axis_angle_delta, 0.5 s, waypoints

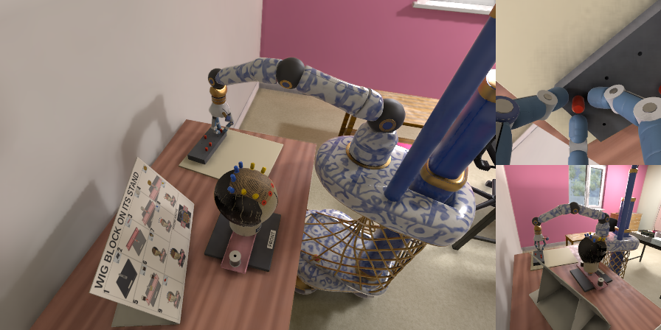R 674 93 53, 0 0 -100, 87 50 0, 22, tips 0 -19 146, 16 9 146, -17 10 146. Base. Camera 48 861 823, 37 -60 -71, -84 -54 2

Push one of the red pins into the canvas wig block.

position: 0.0 0.0 0.0; rotation: -0.02 0.05 -1.00 0.5; gripper: 0.8; thumb: 0.0 0.7 0.0; index: -0.7 -0.4 0.0; middle: 0.7 -0.4 0.0
base: 0.0 0.0 0.0
